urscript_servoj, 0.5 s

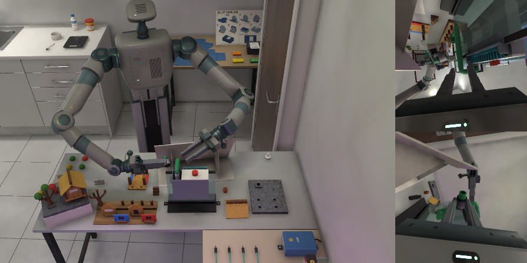R joints 69 38 -115 87 53 46 123, 637 -24 225, 29 95 13, 27 -21 94, 27. L joints 48 39 -49 92 -70 47 126, 690 71 287, 24 -92 -32, 97 26 -1, 38. Torso joints 809. Base. Camera 1949 -186 1491, -75 19 -63, 26 96 -2
servoj([1.2102, 0.6601, -2.0072, 1.5231, 0.9200, 0.8110, 2.1543]) # right
rq_move(201) # right
servoj([0.8353, 0.6860, -0.8571, 1.6056, -1.2164, 0.8121, 2.1921]) # left
rq_move(180) # left
set_torso([0.809])
set_base([0.000, 0.000, 0.0000])

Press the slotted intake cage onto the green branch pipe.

servoj([1.1002, 0.6891, -1.9341, 1.6326, 1.2495, 0.6677, 2.1590]) # right
rq_move(221) # right
servoj([0.8363, 0.6861, -0.8572, 1.6058, -1.2168, 0.8123, 2.1933]) # left
set_base([0.000, 0.000, -0.0005])
